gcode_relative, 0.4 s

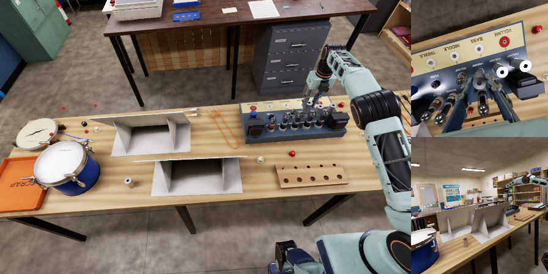R 694 1 147, 1 -1 -100, 0 -100 1, 31. Base. Camera -17 503 945, 57 2 -82, -5 -100 -6

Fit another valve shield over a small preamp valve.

G91 G1 X-0.4 Y0.8 Z-11.5 A0.0 B0.0 C0.0 S21.2
